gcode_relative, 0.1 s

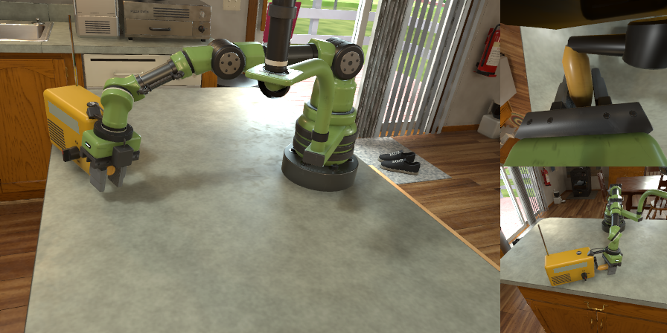R 335 348 38, 17 7 -98, -27 -95 -12, 28. Camera -182 871 458, 34 -82 -47, -90 -42 9

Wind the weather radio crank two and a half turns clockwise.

G91 G1 X-0.8 Y-0.3 Z13.4 A-0.2 B0.0 C-0.4 S25.5
